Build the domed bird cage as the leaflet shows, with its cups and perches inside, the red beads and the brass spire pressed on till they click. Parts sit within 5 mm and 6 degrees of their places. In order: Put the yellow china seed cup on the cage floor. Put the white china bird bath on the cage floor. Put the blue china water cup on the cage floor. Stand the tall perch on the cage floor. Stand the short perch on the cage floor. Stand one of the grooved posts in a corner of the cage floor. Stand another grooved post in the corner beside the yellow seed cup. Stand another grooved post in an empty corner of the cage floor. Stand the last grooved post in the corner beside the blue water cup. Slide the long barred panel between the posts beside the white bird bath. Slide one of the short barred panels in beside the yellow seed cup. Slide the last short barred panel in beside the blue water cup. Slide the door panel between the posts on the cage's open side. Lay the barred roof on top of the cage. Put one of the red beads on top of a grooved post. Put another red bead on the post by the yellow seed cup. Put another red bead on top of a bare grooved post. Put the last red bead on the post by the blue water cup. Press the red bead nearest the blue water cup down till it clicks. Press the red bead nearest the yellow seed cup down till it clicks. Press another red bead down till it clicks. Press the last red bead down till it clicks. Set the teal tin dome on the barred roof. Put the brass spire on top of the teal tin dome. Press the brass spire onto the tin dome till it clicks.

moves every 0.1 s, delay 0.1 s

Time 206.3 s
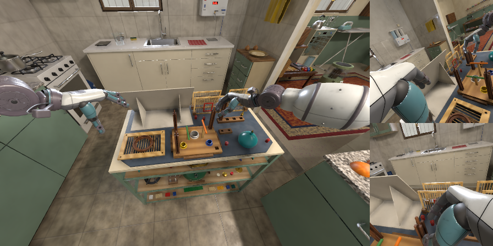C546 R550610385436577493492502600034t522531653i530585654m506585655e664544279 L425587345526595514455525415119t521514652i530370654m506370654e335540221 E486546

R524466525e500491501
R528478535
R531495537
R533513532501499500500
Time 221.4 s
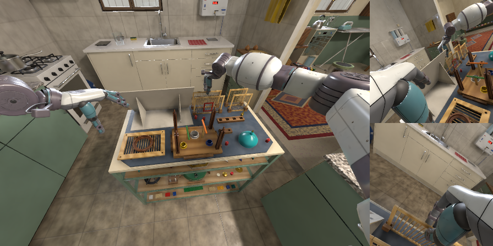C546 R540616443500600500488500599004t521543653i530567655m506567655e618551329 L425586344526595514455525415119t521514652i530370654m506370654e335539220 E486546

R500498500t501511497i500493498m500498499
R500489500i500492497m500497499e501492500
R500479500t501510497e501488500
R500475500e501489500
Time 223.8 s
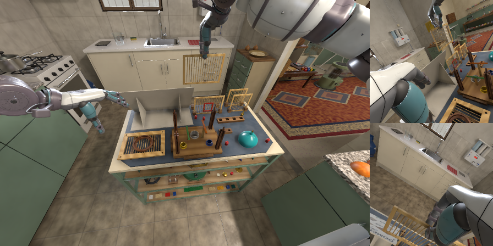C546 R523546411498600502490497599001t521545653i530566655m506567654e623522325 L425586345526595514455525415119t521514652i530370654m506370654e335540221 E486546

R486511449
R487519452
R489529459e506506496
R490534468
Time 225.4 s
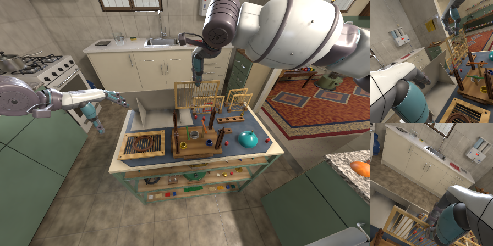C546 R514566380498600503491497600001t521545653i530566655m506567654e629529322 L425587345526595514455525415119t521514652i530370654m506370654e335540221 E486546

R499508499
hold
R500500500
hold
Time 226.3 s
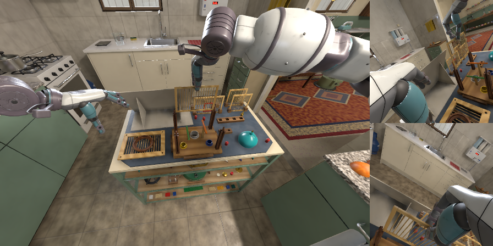C546 R514571380498600504492496600001t521545653i530566655m506567654e629531322 L425587345526595514455525415119t521514652i530370654m506370654e335540221 E486546

R500505500
hold
hold
hold
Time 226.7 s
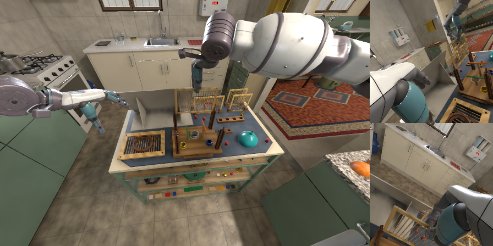C546 R514573380498600504492496600001t521545653i530566655m506567654e630532322 L425587345526595514455525415119t521514652i530370654m506370654e335540221 E486546

hold
R500508500500500499500
R499518500
R498527500500500499500
R498530500501500499500e500510501
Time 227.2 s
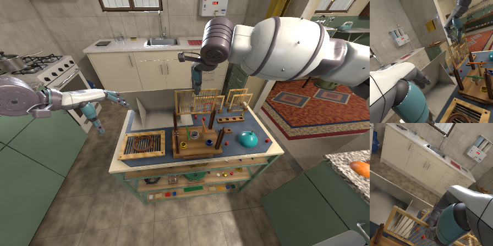C546 R514577380499600504492496600001t521545653i530566655m506567654e629534322 L425587345526595514455525415119t521514652i530370654m506370654e335540221 E486546

R499533499501500499500e499510501
R499532499e498512501
R499532499e500514500
R500533500e499513500
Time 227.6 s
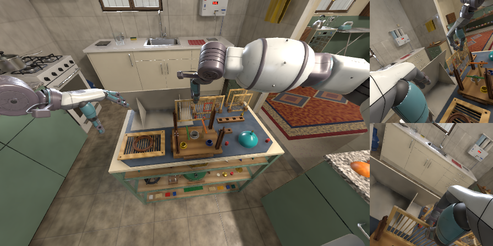C546 R513590380500600504492496600001t521545653i530566655m506567654e629538322 L425586345526595514455525415119t521514652i530370654m506370654e335540221 E486546

R501534500
R500531500
R500526500
R500518500
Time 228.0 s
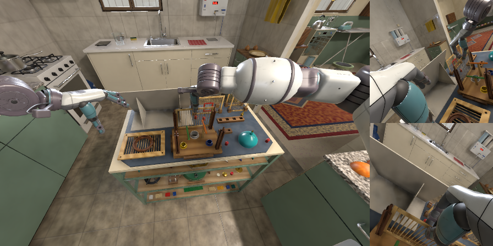C546 R513605380500600504492496600001t521545653i530566655m506567654e628545322 L425587345526595514455525415119t521514652i530370654m506370654e335540221 E486546

R501509500
hold
R500500500
hold
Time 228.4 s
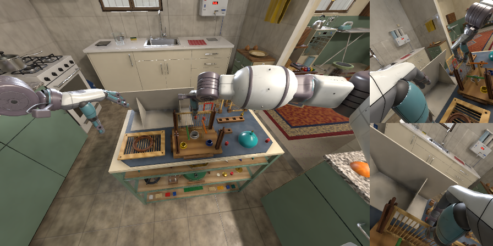C546 R513610380500600505492495600001t521545653i530566655m506567654e628547322 L425587345526595514455525415119t521514652i530370654m506370654e335540221 E486546

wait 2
Rt501505499i500496499m500499500
Rt500501500i500499500m500499500
Rt500499500i500501500m500501500
hold
Rt500499500i500501500m500502500
Ri500501500
Rt500495500i500506500m500505500
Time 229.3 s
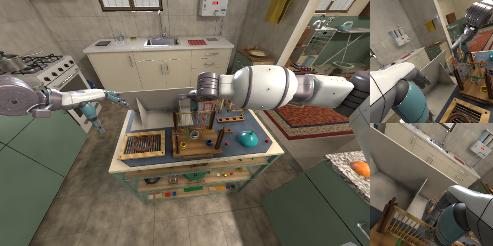C546 R513610380500600505492495600004t521544653i530567655m506569655e628547322 L425587345526595514455525415119t521514652i530370654m506370654e335540221 E486546

Rt500492500i500511500m500509500
Rt500491500i500512500m500511500
hold
Rt500498500
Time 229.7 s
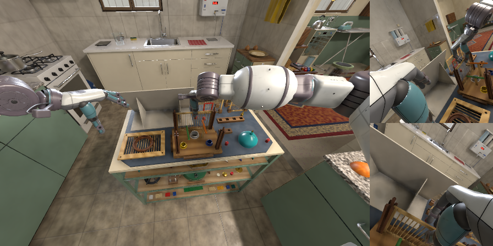C546 R513610380500600505492495600021t521536653i530577655m506578655e628547322 L425587345526595514455525415119t521514652i530370654m506370654e335540221 E486546

Rm500501500
hold
hold
R500490500i500501500m500501500
R501479501t500499500i500502500m500502500e501488500
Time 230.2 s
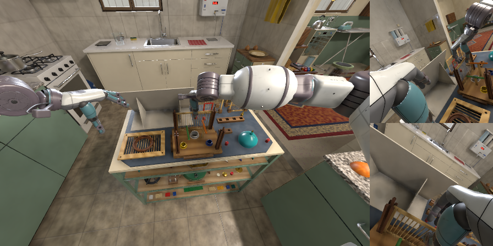C546 R513609380500600504492496600027t521534653i530581655m506582655e628547322 L425587345526595514455525415119t521514652i530370654m506370654e335540221 E486546

R507472504e505484497
R515471508
R527475515
R537480523
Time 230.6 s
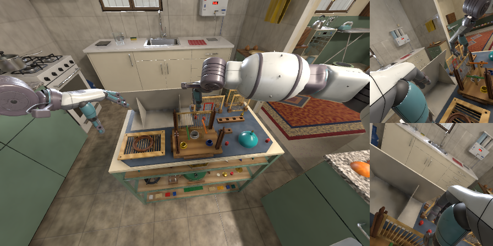C546 R518597383500600505492495600029t521533653i530583655m506583655e631542321 L425586345526595514455525415119t521514652i530370654m506370654e335540221 E486546

R543486526e523493479
R545489527500499500500e523493478
R545493526499499500500e521496479
R545496526e519498480
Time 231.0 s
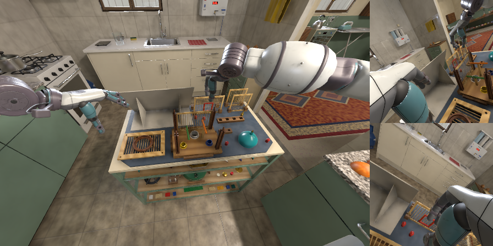C546 R536592394500600504491496600029t521533653i530583655m506583655e641539312 L425586345526595514455525415119t521514652i530370654m506370654e335539221 E486546

R545497528500499500500
R545499528500499500500
R545502527499499500500
R546503527
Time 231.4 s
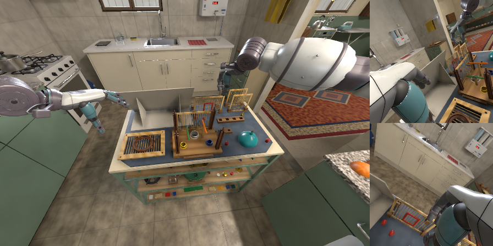C546 R556591406500600503490497599029t521533653i530583655m506583655e648539304 L425587345526595514455525415119t521514652i530370654m506370654e335540221 E486546

R545503527500499500500e507498491
R545504527
R544504528500500500500
R544507527499499500500
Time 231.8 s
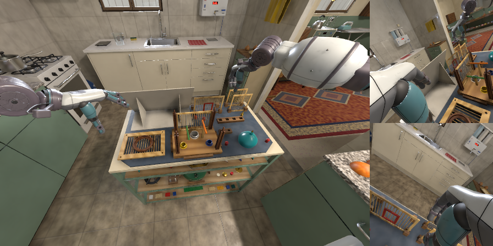C546 R576593418500600501488499599029t521533653i530583655m506583655e651539300 L425587345526595514455525415119t521514652i530370654m506370654e335540221 E486546

R544507528
R543510527e498501503
R537517523e498501503
R529522518
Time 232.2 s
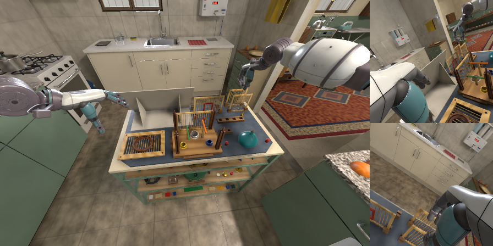C546 R594597429500600500487500599029t521533653i530583655m506583655e651540300 L425587345526595514455525415119t521514652i530370654m506370654e335540221 E486546

R516525510500500499500
R506520504
R500512500
hold
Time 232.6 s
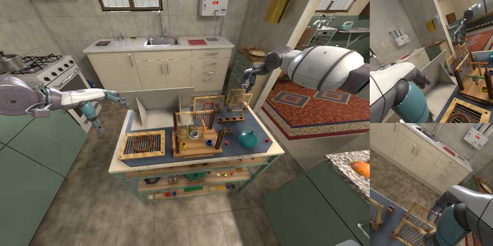C546 R601606433500600500487500599030t521533653i530583655m506583655e650542302 L425586344526595514455525415119t521514652i530370654m506370654e335539220 E486546

hold
hold
R500510500
R500520500
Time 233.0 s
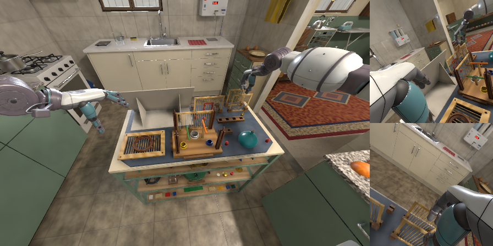C546 R600606433500600500487500599030t521533653i530583655m506583655e650543302 L425586345526595514455525415119t521514652i530370654m506370654e335539221 E486546

R500524500
R500520500
R500512499
hold
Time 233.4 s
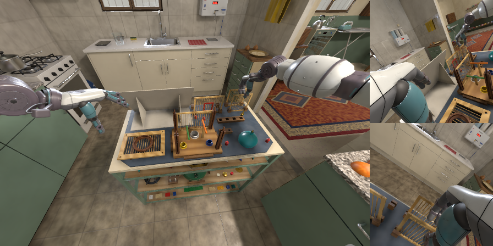C546 R600615433500600500487500599030t521533653i530583655m506583655e649545302 L425586344526596514455525415119t521514652i530370654m506370654e335539220 E486546

hold
hold
Rt501503500i500497500m500498500
Rt501506500i500494500m500494500
Ri500494500
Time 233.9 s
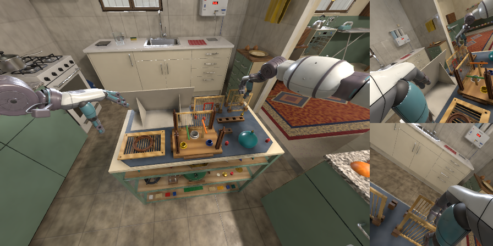C546 R600615433500600500487500599028t521534653i530582655m506583655e649546302 L425586345526595514455525415119t521514652i530370654m506370654e335539221 E486546

R500500500t500505500i500494500m500494500
Rt500504500i500494500m500494500
Rt500504500i500494500m500494500
Rt500505500i500493500m500494500
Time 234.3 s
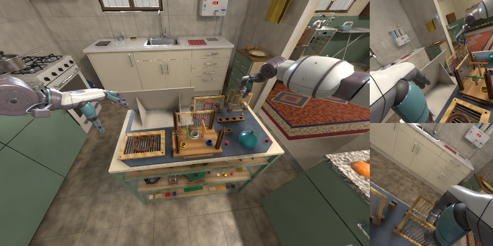C546 R600615433500600500487500599014t522540653i530574655m506575655e649546302 L425586345526595514455525415119t521514652i530370654m506370654e335539221 E486546

Rt499505500i500493500m500494500
Rt499505500i500494500m500494500
Rt500501499i500497499m500499499
Rt501505498i500496498m500499499
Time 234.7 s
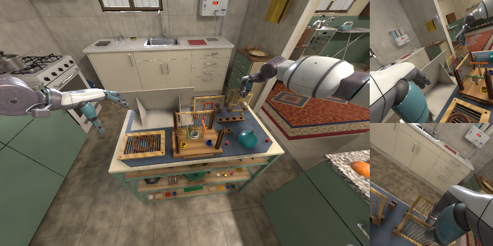C546 R600615433500600500487500599003t521545654i530567656m506568655e649546302 L425586345526595514455525415119t521514652i530370654m506370654e335539221 E486546

Rt501509497i499494497m500498498
R500498500t501511497i499492497
R500489500
R500479500i500492497m500497499
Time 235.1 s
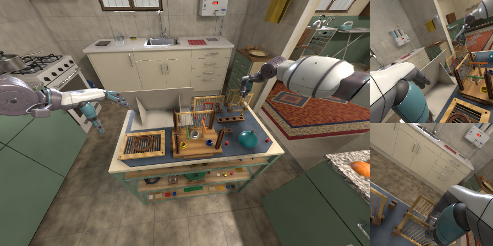C546 R600615432500600500487500599001t521546653i530567655m506568654e649546302 L425586344526595514455525415119t521514652i530370654m506370654e335539220 E486546

R500475500t501510497e501491499
R500478500e501491499
R500486500
hold
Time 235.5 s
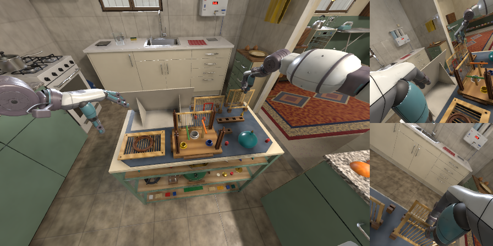C546 R600606433500600501487499599001t521546653i530566655m505568654e650543302 L425586345526595515455525415119t521514652i530370654m506370654e335540221 E486546

hold
hold
R497490498
R492478496500499500500
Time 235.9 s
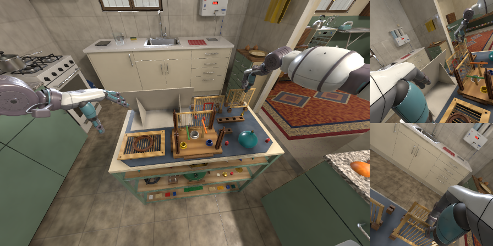C546 R600605432500600500487500599001t521546653i530566655m505568654e650542301 L425586345526595514455525415119t521514652i530370654m506370654e335539220 E486546

R482467491500495500500
R473463486500490500500
R467462484500486500500
R464465482500485501500e500489500
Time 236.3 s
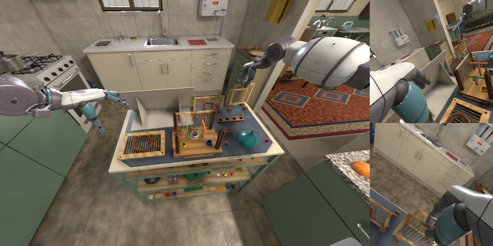C546 R593593429500600501480499598001t521546653i530566655m505568654e651540301 L425586345526595514455525415119t521514652i530370654m506370654e335540221 E486546

R462466481500484501500
R462466480499484501500
R460469479499483501500
R459470478500482501500
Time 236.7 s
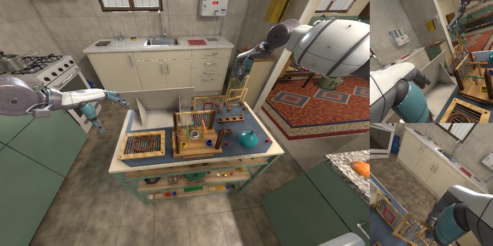C546 R578578421500600501458499591001t521546653i530566655m505568654e650536301 L425586345526595514455525415119t521514652i530370654m506370654e335540221 E486546

R459473477500482501500e494492507
R459475476499482501500e493491508
R457477475499481501500e491492510
R457480475499481501500
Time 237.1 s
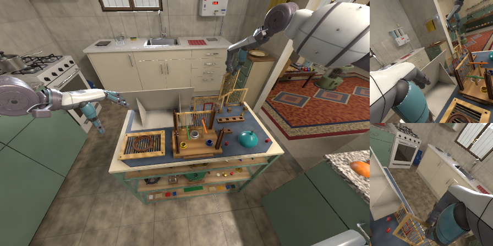C546 R560566411499600502436498577001t521546653i530566655m505568654e648533304 L425587345526595514455525415119t521514652i530370654m506370654e335540221 E486546

R457482474499482501500
R456487473499482501500
R456487471500481501500
R456489470500481501500e486494514
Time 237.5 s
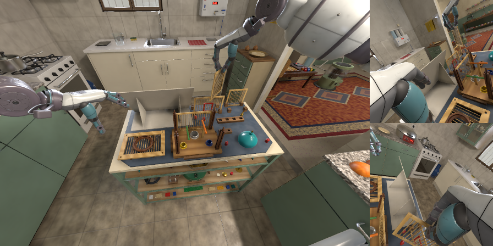C546 R542559400498600501418498557001t521546653i530566655m505568654e643532309 L425587345526596514455525415119t521514652i530370654m506370654e335540221 E486546

R456490470499482501500
R455492469499482501500
R456493468500482501500
R457495468500483501500e480497517
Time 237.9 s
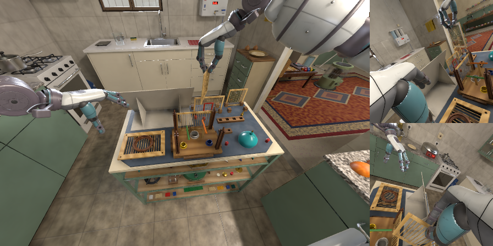C546 R523554386497600501405497532001t521546653i530566655m505568654e637530315 L425587345526596514455525415119t521514652i530370654m506370654e335540221 E486546

R457496467499483500500e478496518
R458498466499484500500e477498518
R458501466500485501500e479501516
R460505466500486501500e477501516
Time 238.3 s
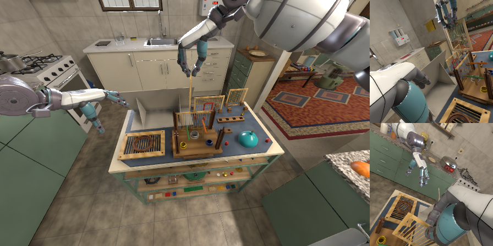C546 R504552372497600500400497507001t521546653i530566655m505568654e628529323 L425586345526596514455525415119t521514652i530370654m506370654e335539221 E486546

R466513471499489501500e482506513
R474520478499493501500e487507509
R486524488e495510504
R496520496500499500500
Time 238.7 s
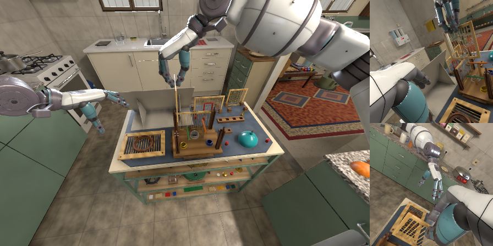C546 R490557359496600500400496491001t521546653i530566655m505568654e620531328 L425587345526596514455525414119t521514652i530370654m506370654e335540221 E486546

R501514500
hold
hold
hold
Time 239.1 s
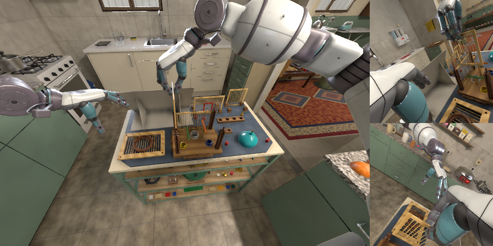C546 R488563358496600500401496490001t521546653i530566655m505568654e619533328 L425587345526596514455525415119t521514652i530370654m506370654e334540221 E486546

hold
hold
R500507500
R499513500
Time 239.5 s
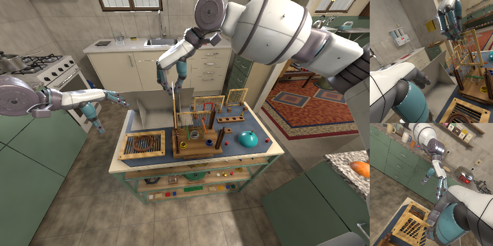C546 R488563358496600500401496490001t521546653i530566655m505568654e620534329 L425587345526595514455525415119t521514652i530370654m506370654e335540221 E486546

R499516500
R500514500501500500500
R500509500
hold
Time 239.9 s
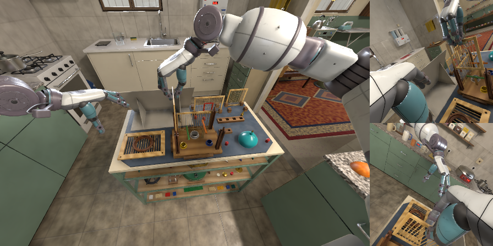C546 R488570358497600500401497490001t521546653i530566655m505568654e620536328 L425587345526595514455525415119t521514652i530370654m506370654e335540221 E486546

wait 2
R500500500
hold
R500502500
R500505499500500499500
R500507499
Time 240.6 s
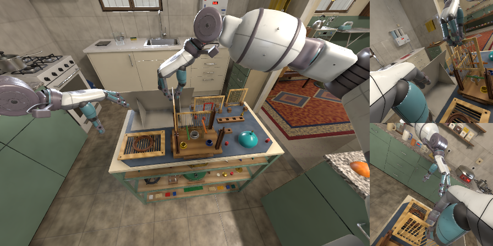C546 R488570358496600500401496490001t521546653i530566655m505568654e620537328 L425587345526595514455525415119t521514652i530370654m506370654e335540221 E486546

R500508500
R500506500
hold
hold
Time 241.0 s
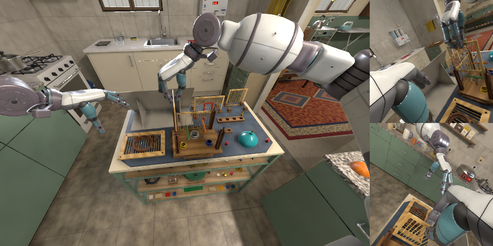C546 R488573358497600500401497490001t521546653i530566655m505568654e620538328 L425587345526595514455525415119t521514652i530370654m506370654e335540221 E486546

hold
hold
R500509500e504500498
R501519499501500500500
R501527498
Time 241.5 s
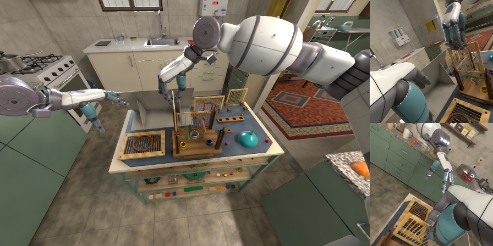C546 R488576358497600501401497490001t521546653i530566655m505568654e620538328 L425587345526595514455525415119t521514652i530370654m506370654e335540221 E486546

R501530497502500501500
R500532498
R500533499e502512498
R500533499e502511498
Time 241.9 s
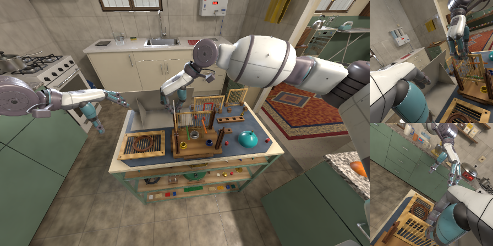C546 R488589357497600503401497490001t521546653i530566655m505568654e622544327 L425587345526595514455525415119t521514652i530370654m506370654e335540221 E486546

R500532499e502512498
R501533500e501513498
R500532500
R500525500t502511497
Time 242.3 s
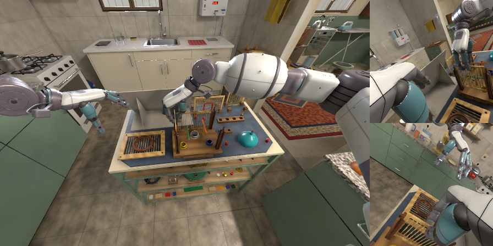C546 R488603357497600503401497490001t521546653i530566655m505568654e623549326 L425586345526595514455525415119t521514652i530370654m506370654e335540221 E486546

R500519500
R500510500
hold
hold
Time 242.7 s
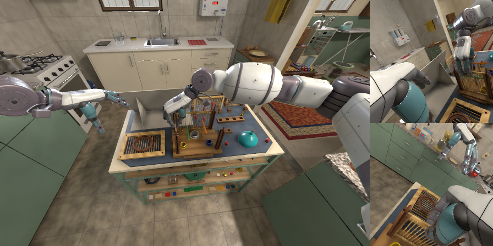C546 R488610357496600503401497490000t521546653i530566655m505568654e622553326 L425587345526595514455525415119t521514652i530370654m506370654e335540221 E486546

hold
Rt502508498i499494498m501498499
Rt501503499i500498499m500499499
Rt500499500i500501500m500501500
hold
Rt500499500i500501500m500501500
Ri500501500m500501500
Rt500497500i500503500m500503500
Rt500494500i500508500m500507500
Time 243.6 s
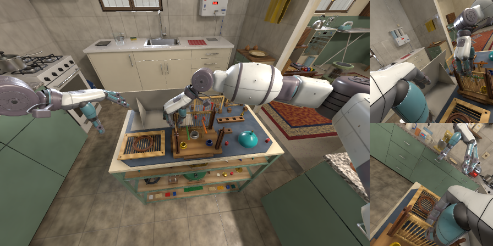C546 R488610357497600503401497490004t521544653i530568655m505569654e622553326 L425587345526595514455525415119t521514652i530370654m506370654e335540221 E486546

Rt500491500i500511500m500510500
Rt500492500i500510500m500509500
Rt500496500
hold
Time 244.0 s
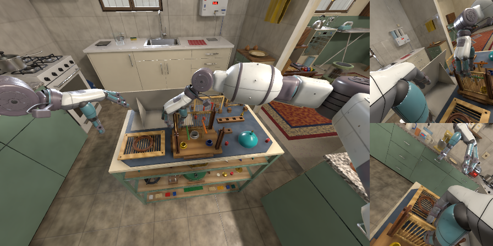C546 R488610357497600503401497490023t521536653i530579655m505579654e622553326 L425587345526595514455525415119t521514652i530370654m506370654e335540221 E486546

hold
hold
hold
R500490500t500498500i500502500m500502500
R501479501
